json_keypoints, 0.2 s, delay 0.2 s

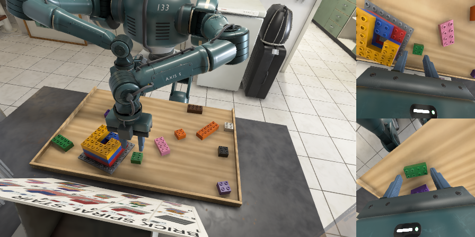R 302 -20 58, -1 0 -100, 25 97 0, 74. L 544 109 82, 0 1 -100, -11 99 1, 41. Base. Camera 872 296 549, -71 -13 -69, -25 96 8
{"right": {"points": [302.7, -19.9, 178.4, 290.3, -65.0, 58.4, 313.9, 25.6, 58.4]}, "left": {"points": [544.6, 108.8, 202.2, 541.2, 139.7, 82.3, 547.8, 79.3, 82.0]}, "base": [0.0, 0.0, 0.000]}

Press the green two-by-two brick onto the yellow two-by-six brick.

{"right": {"points": [302.9, -19.9, 178.5, 290.5, -65.1, 58.5, 314.1, 25.6, 58.5]}, "left": {"points": [543.9, 118.2, 178.1, 539.2, 149.1, 58.3, 548.0, 88.9, 57.8]}}
